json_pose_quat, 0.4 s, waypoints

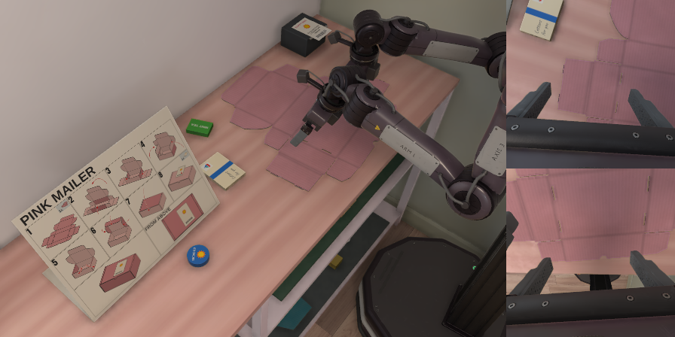R 443 32 173, 0 0 -100, 0 -100 0, 110. L 499 193 155, 41 2 -91, 7 -100 1, 110. Base. Camera 108 1020 1076, 36 -53 -77, -83 -56 0
{"right": {"position": [0.443, 0.032, 0.173], "rotation": [0.001, 1.000, 0.000, -0.001], "gripper": 0.110}, "left": {"position": [0.499, 0.193, 0.155], "rotation": [0.002, -0.977, -0.037, -0.211], "gripper": 0.110}, "base": [0.000, 0.000, 0.000]}

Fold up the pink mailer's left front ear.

{"left": {"position": [0.408, 0.196, 0.089], "rotation": [-0.002, -0.996, -0.001, -0.086]}}
